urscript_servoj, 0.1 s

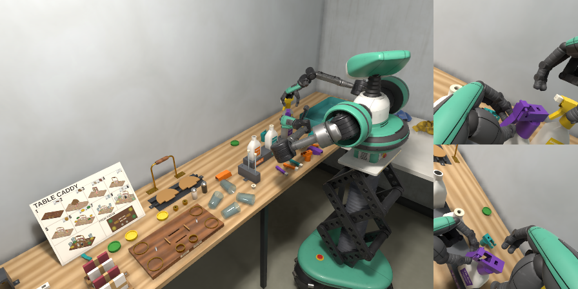R joints 68 43 -53 105 63 -78 22, 530 -112 280, -1 0 -100, 87 50 0, 57, tips 15 11 124, 24 82 125, 6 82 125, -10 40 66, -21 39 60. L joints 58 32 -86 113 -19 -65 153, 516 -59 205, 55 -72 -42, -83 -54 -16, 9, tips 15 -32 124, 24 -56 125, 7 -55 126, -10 -43 56, -22 -42 51. Torso joints 316. Base. Camera -483 1370 1100, 65 -55 -52, -68 -73 -7
servoj([1.1933, 0.7592, -0.9321, 1.8336, 1.0932, -1.3617, 0.3878]) # right
rq_move(105) # right
set_thumb([0.015, 0.011, 0.124]) # right
set_index([0.024, 0.082, 0.125]) # right
set_middle([0.006, 0.082, 0.125]) # right
set_ring([-0.010, 0.040, 0.066]) # right
set_little([-0.021, 0.039, 0.060]) # right
servoj([1.0085, 0.5562, -1.5027, 1.9656, -0.3372, -1.1425, 2.6779]) # left
rq_move(232) # left
set_thumb([0.015, -0.032, 0.124]) # left
set_index([0.024, -0.056, 0.125]) # left
set_middle([0.007, -0.055, 0.126]) # left
set_ring([-0.010, -0.043, 0.056]) # left
set_little([-0.022, -0.042, 0.051]) # left
set_torso([0.316])
set_base([0.000, 0.000, 0.0000])

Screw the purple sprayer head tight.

set_index([0.023, 0.082, 0.125]) # right
servoj([1.0019, 0.5420, -1.5035, 1.9422, -0.3449, -1.1333, 2.6819]) # left
rq_move(255) # left
set_thumb([0.015, -0.045, 0.120]) # left
set_index([0.023, -0.052, 0.123]) # left
set_middle([0.006, -0.047, 0.122]) # left
set_little([-0.021, -0.041, 0.051]) # left
set_base([0.000, 0.000, 0.0004])
